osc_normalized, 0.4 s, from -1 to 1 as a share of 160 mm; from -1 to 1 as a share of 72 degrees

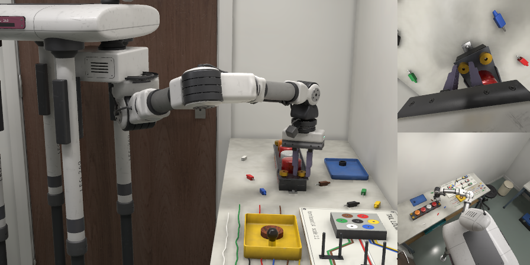R 708 86 913, 0 -1 -100, -100 2 0, 24. Base. Camera 906 -1405 1389, -31 92 -24, 95 32 0

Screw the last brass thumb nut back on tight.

[0.000, 0.000, 0.000, 0.000, 0.000, 0.000, 0.29, 0.000, 0.000, 0.000]
